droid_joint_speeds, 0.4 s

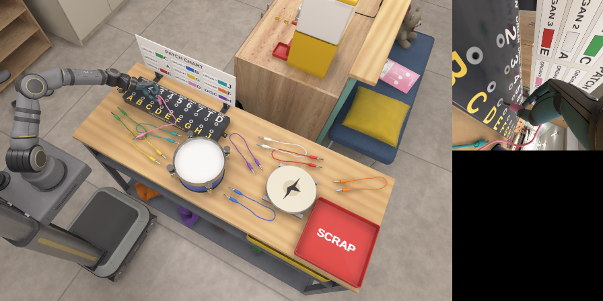R joints -27 54 -42 87 -49 30 43, 587 -187 99, -21 -77 -60, 96 -27 0, 0, tips 14 31 104, 13 49 105, 6 38 53. Torso joints 580. Base. Camera -11 -874 1259, 39 22 -89, 48 -88 0

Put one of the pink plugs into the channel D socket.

[0.06, -0.06, 0.04, 0.04, 0.03, -0.09, -0.01, 0.99, 0.000, 0.000, 0.000, 0.000, 0.000, 0.000, 0.000, 0.000, 0.000, 0.000, 0.000, 0.000, 0.000]
